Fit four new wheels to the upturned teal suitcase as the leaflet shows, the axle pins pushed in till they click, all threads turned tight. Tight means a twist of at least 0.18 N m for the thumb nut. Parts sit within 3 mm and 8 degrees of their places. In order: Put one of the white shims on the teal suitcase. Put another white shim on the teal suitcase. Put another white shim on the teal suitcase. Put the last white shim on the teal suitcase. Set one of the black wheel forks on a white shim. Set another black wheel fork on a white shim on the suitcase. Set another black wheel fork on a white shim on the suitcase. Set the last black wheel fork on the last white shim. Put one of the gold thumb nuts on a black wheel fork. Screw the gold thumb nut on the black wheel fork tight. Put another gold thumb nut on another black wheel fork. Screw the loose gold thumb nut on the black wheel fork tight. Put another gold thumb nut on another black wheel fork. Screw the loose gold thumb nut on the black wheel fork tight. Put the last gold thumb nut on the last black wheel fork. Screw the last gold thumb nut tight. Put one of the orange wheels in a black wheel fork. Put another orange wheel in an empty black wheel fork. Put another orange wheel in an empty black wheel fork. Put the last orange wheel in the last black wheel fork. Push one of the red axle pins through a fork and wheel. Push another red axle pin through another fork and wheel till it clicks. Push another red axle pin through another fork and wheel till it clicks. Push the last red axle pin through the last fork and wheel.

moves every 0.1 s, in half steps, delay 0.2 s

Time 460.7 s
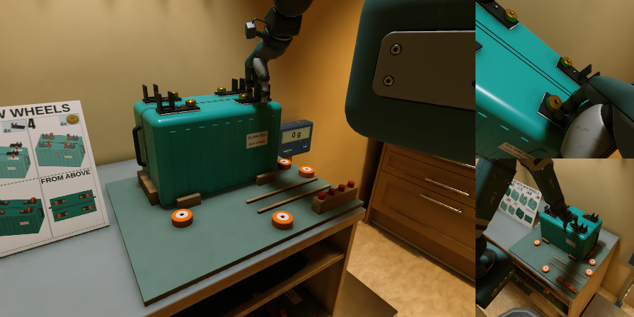C524 R510531415501600497460503592042t515506624i513583625m507544574e541399354

R465502516500496500500i502503500
R476500523500498500500i501505500
R492500526500500500500i500505500
R511500526500504500500i499504500
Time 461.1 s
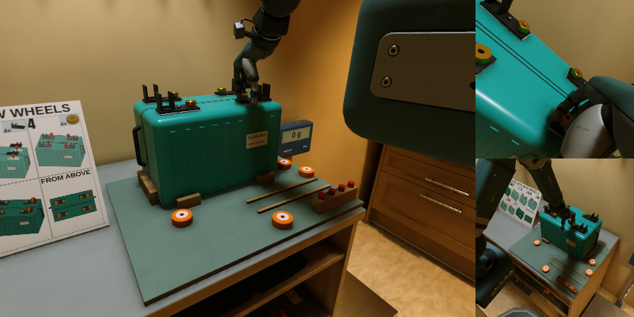C524 R503531417501600497456503590042t515506624i517583626m507544574e538401355

R527500523500508500500
R539500516500510500500i498502499
R536500507
R523500501500504500500i497496500
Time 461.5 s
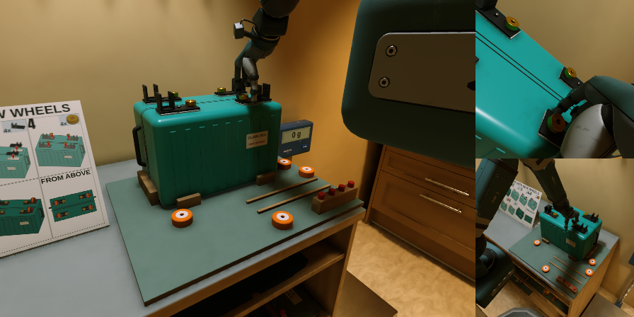C524 R507531422501600497460504592046t515506624i517591625m507544574e540402356

hold
Ri500498500
Ri501499500
hold
